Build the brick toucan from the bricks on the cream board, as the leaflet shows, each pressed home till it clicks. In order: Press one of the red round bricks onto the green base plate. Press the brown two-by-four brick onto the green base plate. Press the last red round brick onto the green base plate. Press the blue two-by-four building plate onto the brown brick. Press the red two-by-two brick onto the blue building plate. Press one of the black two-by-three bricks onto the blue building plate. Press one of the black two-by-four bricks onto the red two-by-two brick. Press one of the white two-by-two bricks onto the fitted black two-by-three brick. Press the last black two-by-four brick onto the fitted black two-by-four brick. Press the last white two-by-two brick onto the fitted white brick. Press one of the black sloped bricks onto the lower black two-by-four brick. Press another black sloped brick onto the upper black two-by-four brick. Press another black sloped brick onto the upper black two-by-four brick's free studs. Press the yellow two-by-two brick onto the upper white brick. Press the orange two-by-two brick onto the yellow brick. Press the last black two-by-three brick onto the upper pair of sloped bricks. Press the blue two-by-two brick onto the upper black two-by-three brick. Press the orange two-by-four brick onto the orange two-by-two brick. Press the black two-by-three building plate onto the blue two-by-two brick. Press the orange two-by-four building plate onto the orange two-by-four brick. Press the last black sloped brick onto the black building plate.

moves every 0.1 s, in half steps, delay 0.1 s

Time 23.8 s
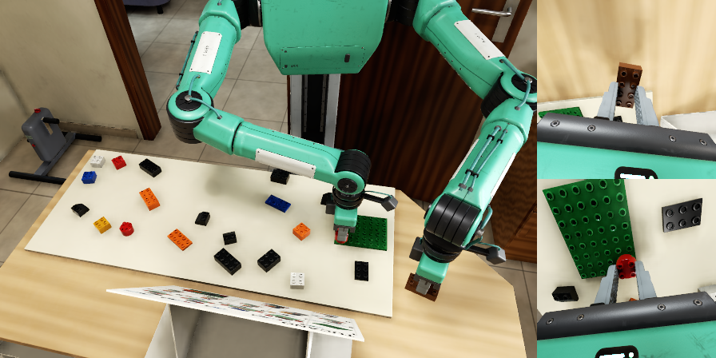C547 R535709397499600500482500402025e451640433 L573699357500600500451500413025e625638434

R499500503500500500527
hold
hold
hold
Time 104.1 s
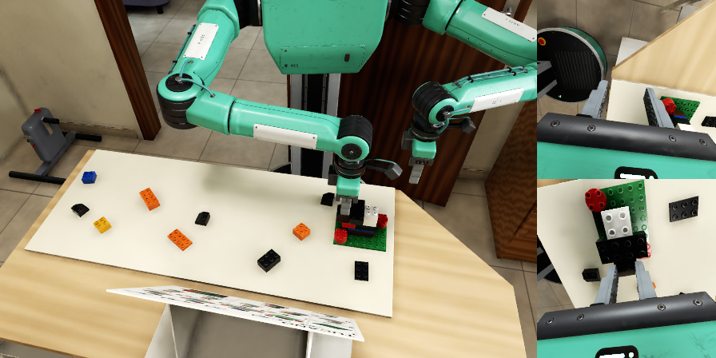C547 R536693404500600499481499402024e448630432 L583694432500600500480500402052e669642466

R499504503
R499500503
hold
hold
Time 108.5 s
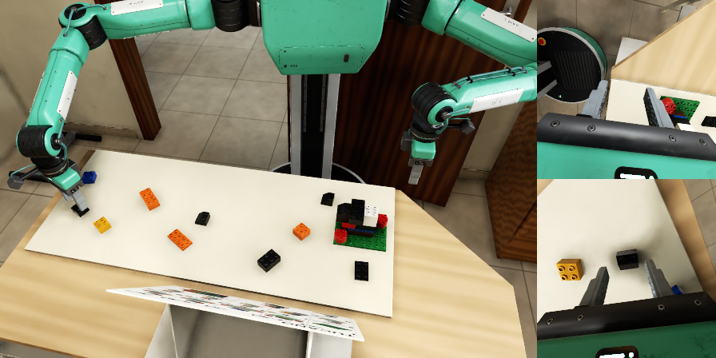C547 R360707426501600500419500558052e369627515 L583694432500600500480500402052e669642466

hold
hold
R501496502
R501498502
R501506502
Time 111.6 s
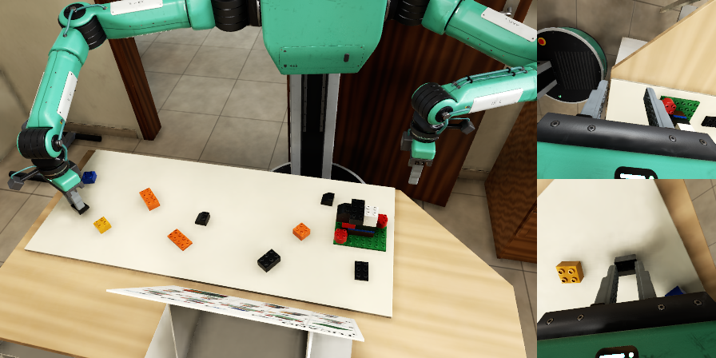C547 R363705425500600500419500559024e368625515 L583694432500600500480501402052e669642466

R601458491500494500500
R613466489502492499500
R620476489502492499500
R622480488500492500500
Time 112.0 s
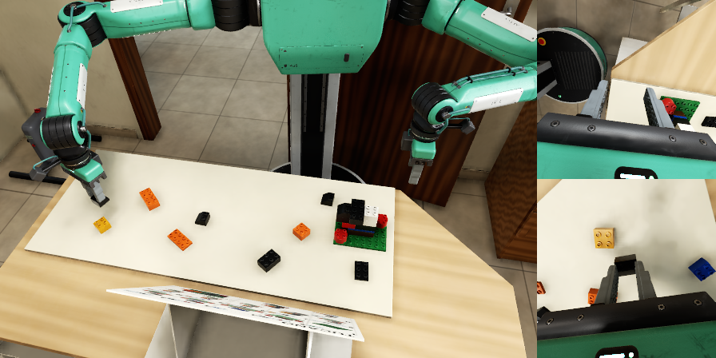C547 R382698423500600500417500555024e369625514 L583694432500600500480500402052e669642466

R622482488500492500500e509498451
R623484490501492497500e513496442
R622482488499492498500
R625482489500490500500
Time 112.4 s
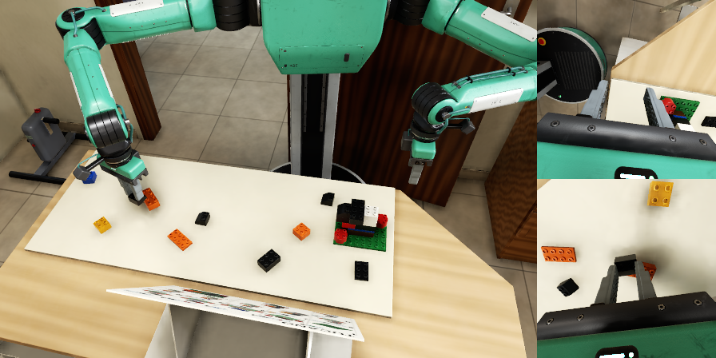C547 R408694420500600500414499550024e371625504 L583694432500600500480501402052e669642466

R623484490500490500500
R622484488499490498500
R622484488499490498500
R622484488502490499500e545500413
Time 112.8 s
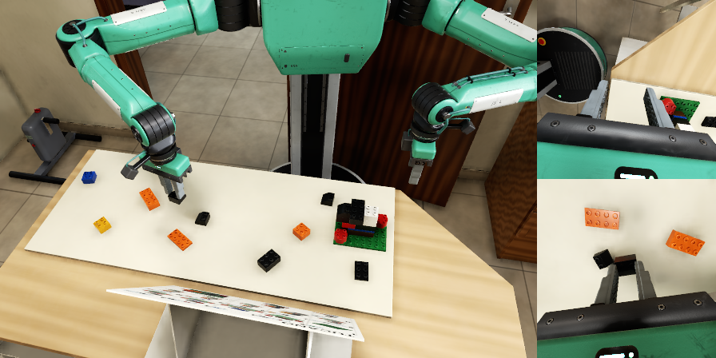C547 R439690417500600500410500543024e379627484 L583694432500600500480501402052e669642466

R620484489500492500500e553494410
R620484489500492500500
R620484489500490500500
R620484489499490498500
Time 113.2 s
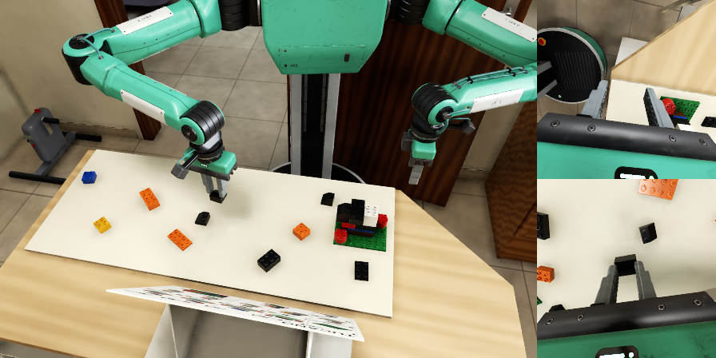C547 R466687414499600500407499536024e392626464 L583694432500600500480501402052e669642466

R622484488499490498500
R621484491500490500500e586492421
R621484491500490500500
R620482489499492498500
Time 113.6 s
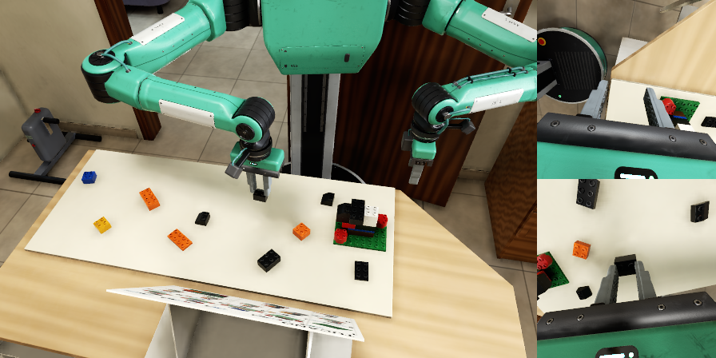C547 R493684411499600500404499529024e411625447 L584694432500600501480501402052e669642466

R620482489499492498500
R619486490499492498500
R620488489500492500500
R618492489500494500500
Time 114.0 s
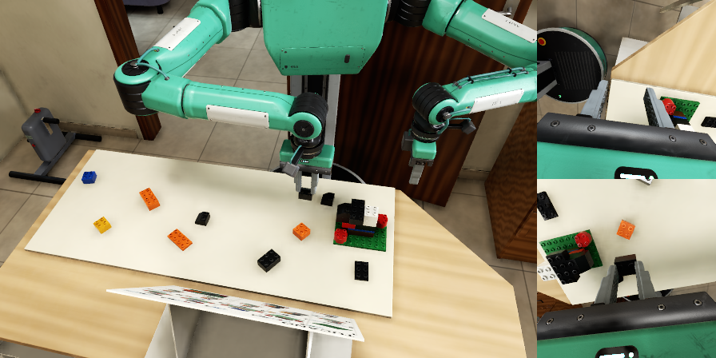C547 R520681409499600500403499523024e435624435 L584694432500600500480500402052e669642466

R609500489499494498500
R592508492499494498500
R560518496
R527526499
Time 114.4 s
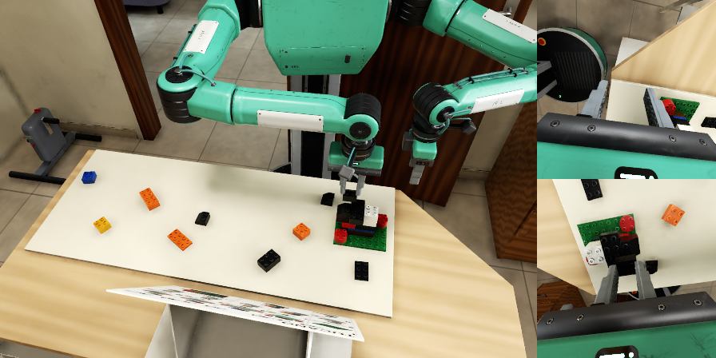C547 R542682406499600500402499519024e454626430 L584694432500600500480500402052e669642466

R505518502
R499504503
hold
hold
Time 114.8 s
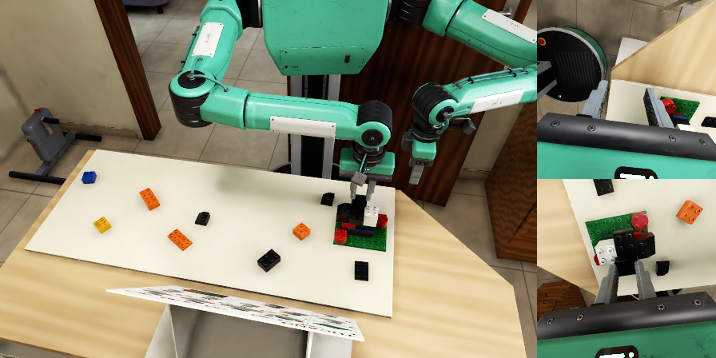C547 R544685406499600500402499519024e455627430 L584694432500600500480500402052e669642466

hold
hold
R494498501
R492500502
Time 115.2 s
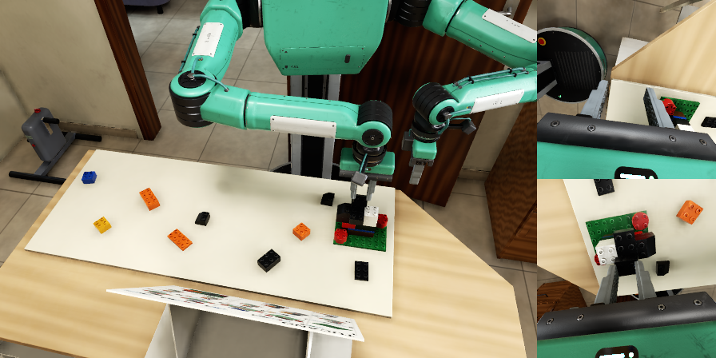C547 R544685406499600500402499519024e455627430 L584694432500600500480500402052e669642466

hold
hold
R501502502
R501506502497502499500
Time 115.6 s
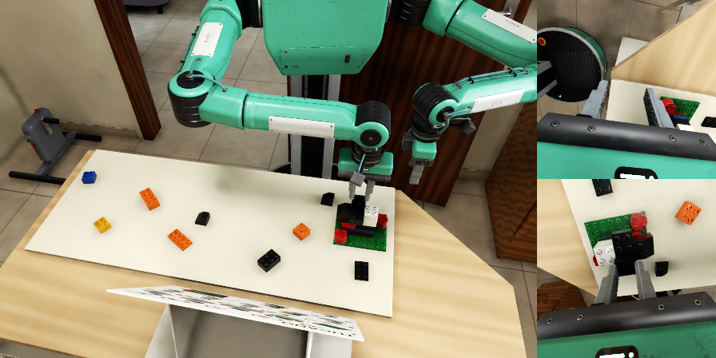C547 R544686406499600500402499519024e455627430 L584694432500600500480500402052e669642466

R497506502
R492504502
R496502500
R500504500
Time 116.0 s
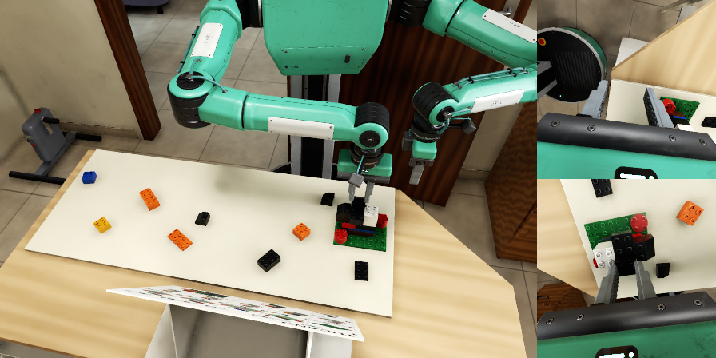C547 R544687406500600499402500520024e454628431 L584694432500600500480500402052e669642466

R498518501
R497530504
R497528504
R497526504503500501500
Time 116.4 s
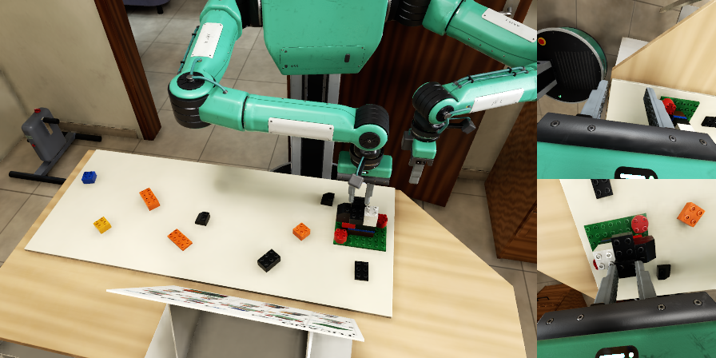C547 R544688406500600498402500520025e455629431 L584694432500600500480500402052e669642466

R497512499
R498502501
R498500501
hold
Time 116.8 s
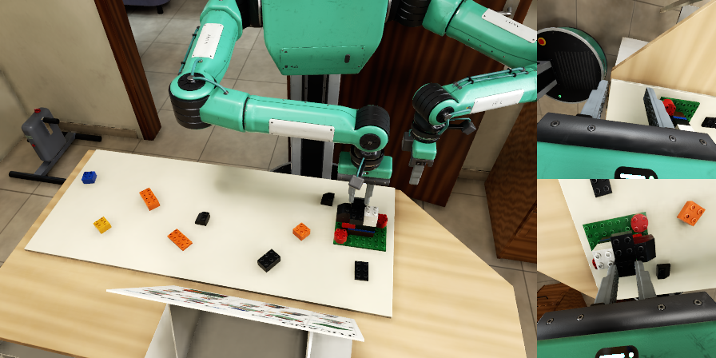C547 R544688406499600500402500520024e455629431 L584694431500600501480501402052e669642466

hold
hold
R497500502500500500528
hold
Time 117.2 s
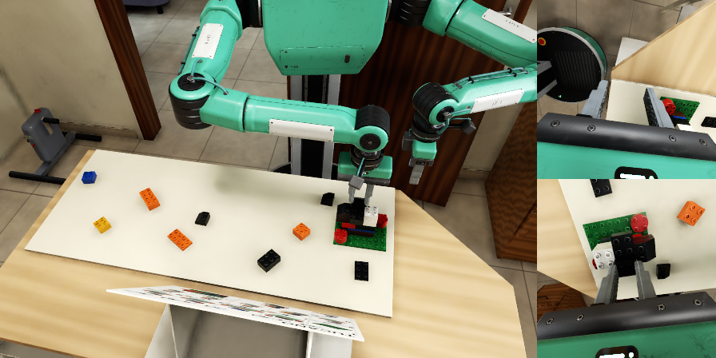C547 R544688406499600499402499520039e455629431 L584694432500600500480500402052e669642466

hold
hold
R499494503 L497498502
R495482503 L485502502
R483470503 L466506501
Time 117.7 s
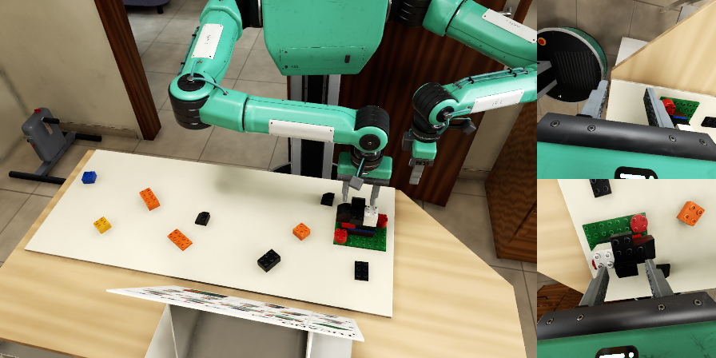C547 R544688406499600499402499520052e454628431 L583694431500600500480500402052e669642465

R454468503500496500500 L440514499500502500500
R424474504499490498500 L416520497500504500500
R399488504499486498500 L397524496499504498500
R386502505500484500500e402496530 L386528498497506499500e403530433
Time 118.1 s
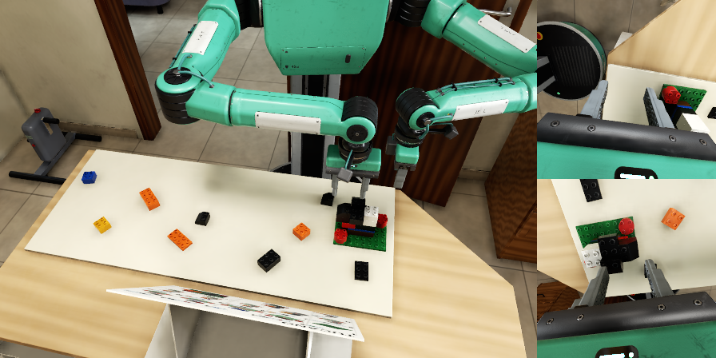C547 R535682406500600499401500516052e445626432 L572697431500600501478501402052e660646457

R384510506501484502500 L383528497498506501500e399526440
R385514508500482500500 L386528498500506500500e396526446
R385518508500480500500 L396526499500506500500e402526457
R386518505500480500500 L409522498e415518468
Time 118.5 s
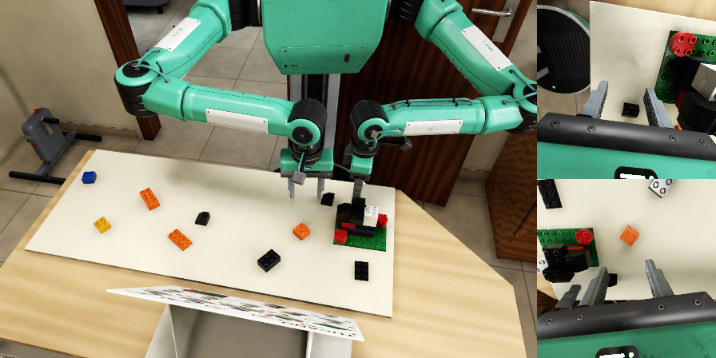C547 R510684407500600499400500503052e423625440 L547704429501600500474500403052e638653443

R388516506501478502500 L436514500498502501500e441514481
R388516506499478503500 L462508501
R389518507498478501500 L482504501
R387518507500476500500
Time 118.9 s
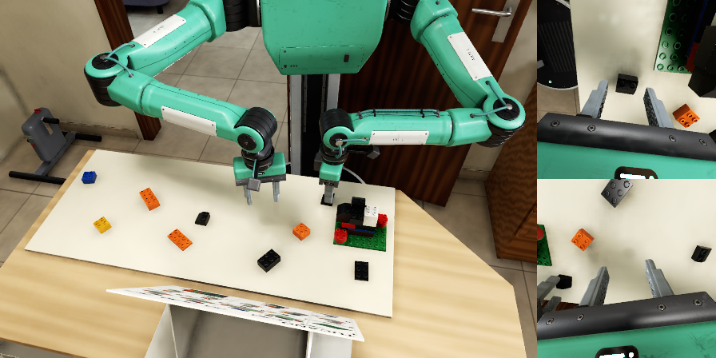C547 R481689408500600499401500485052e399627457 L531708429501600500472500404052e622656437

R388518506501476502500
R388518506499478503500e445500565
R388518506498478501500e451494564
R388516506500476500500
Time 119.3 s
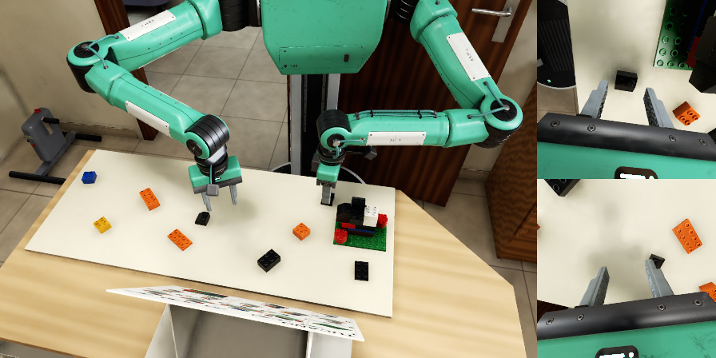C547 R456694409500600499405500467052e385627473 L530708429500600500472500404052e622656437

R388516506500476500500
R388516506501478502500
R388518506499478503500
R388518506498478501500
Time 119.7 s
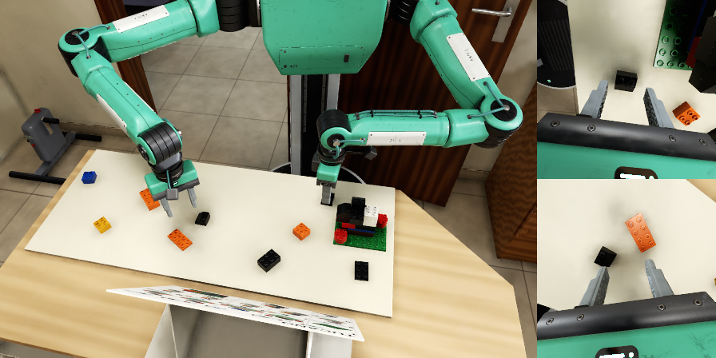C547 R430698410500600500413500451052e377628487 L530708429500600500472500404052e623656437

R388516506500478500500
R388516506501480502500e486494536
R388518506499482503500
R390516505498482501500
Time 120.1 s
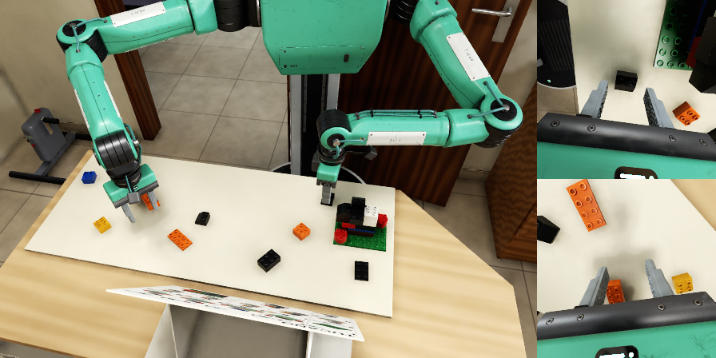C547 R405702411500600500422500438052e373627497 L530708429500600500472500404052e623656438

R400516506500484500500
R412512506498488501500
R436508504499492503500
R460504502501494502500
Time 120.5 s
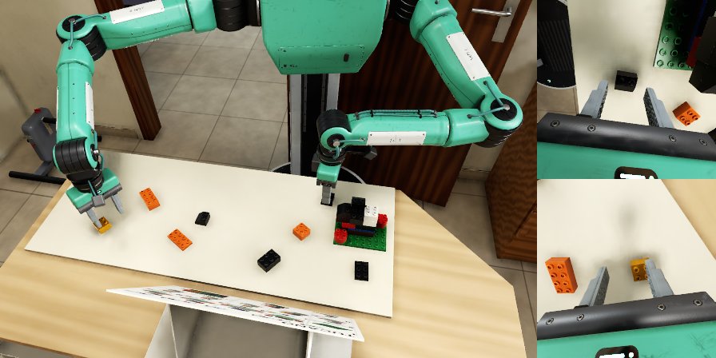C547 R383706412501600500429500430052e372628501 L530708429500600500472500404052e623656438

R483500503
hold
R501496502498500501500
hold
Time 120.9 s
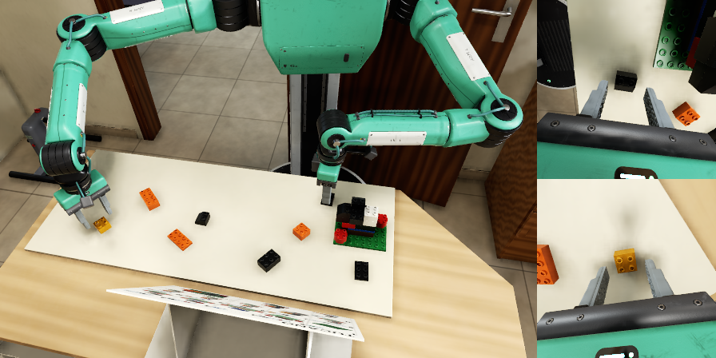C547 R380707412500600500430500428052e372628502 L531708429500600500472500404052e623656438

hold
hold
R505498502 L504498503
R508498502 L505498502
hold
